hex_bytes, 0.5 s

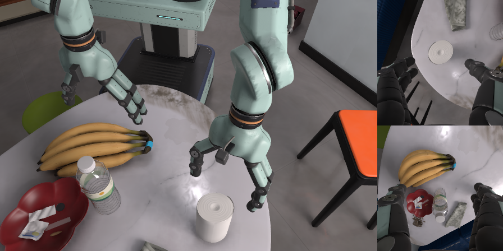R -205 499 453, 0 100 0, 97 0 -25, 152, tips 0 -92 177, 15 90 178, -15 90 178. L 74 556 278, -12 97 -22, -87 0 50, 116, tips 0 70 177, 15 -68 178, -15 -68 178. Camera 1228, -1 79 62, 100 1 0

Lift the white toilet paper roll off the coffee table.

80080080080080080000080080080080080080080080080080A8086DC8008008003CC800800800800800800800800800
